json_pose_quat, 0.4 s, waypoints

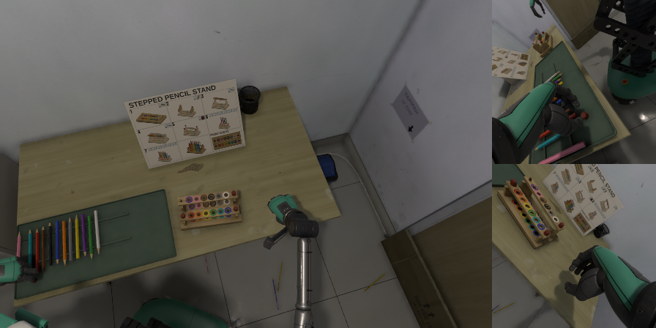R 607 -219 899, 10 -7 -99, 62 78 1, 24, tips 15 27 124, 21 66 125, 4 66 126, -13 67 122, -28 69 110. L 116 497 805, 1 0 -100, -60 80 -1, 21, tips 15 -29 124, 24 -65 125, 7 -65 126, -10 -40 66, -22 -39 59. Base. Camera 271 -228 1937, 41 16 -90, 37 -93 1
{"right": {"position": [0.607, -0.219, 0.899], "rotation": [0.058, 0.329, 0.942, -0.016], "gripper": 0.024, "thumb": [0.015, 0.027, 0.124], "index": [0.021, 0.066, 0.125], "middle": [0.004, 0.066, 0.126], "ring": [-0.013, 0.067, 0.122], "little": [-0.028, 0.069, 0.110]}, "left": {"position": [0.116, 0.497, 0.805], "rotation": [0.002, -0.319, 0.948, -0.002], "gripper": 0.021, "thumb": [0.015, -0.029, 0.124], "index": [0.024, -0.065, 0.125], "middle": [0.007, -0.065, 0.126], "ring": [-0.010, -0.040, 0.066], "little": [-0.022, -0.039, 0.059]}, "base": [0.000, 0.000, 0.000]}

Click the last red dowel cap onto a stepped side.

{"right": {"position": [0.607, -0.219, 0.900], "thumb": [0.016, 0.027, 0.124], "ring": [-0.012, 0.066, 0.122]}, "left": {"position": [0.115, 0.498, 0.769], "rotation": [-0.003, -0.315, 0.949, 0.002], "thumb": [0.014, -0.030, 0.124], "middle": [0.007, -0.064, 0.126], "little": [-0.021, -0.039, 0.059]}}
